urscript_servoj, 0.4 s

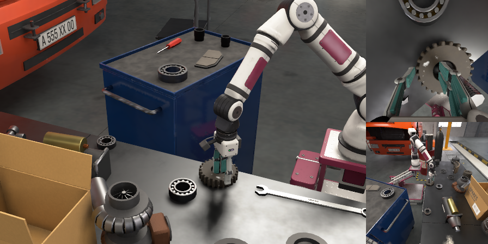R joints 78 41 33 107 -33 41 -158, 585 -405 40, 1 0 -100, -75 -67 0, 55. Torso joints 385. Camera 1701 -76 924, -79 -34 -51, -39 92 0
servoj([1.3606, 0.7157, 0.5687, 1.8761, -0.5712, 0.7082, -2.7609])
rq_move(138)
set_torso([0.385])

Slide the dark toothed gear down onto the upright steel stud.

servoj([1.3966, 0.6095, 0.6462, 1.8500, -0.4859, 0.8375, -2.8071])
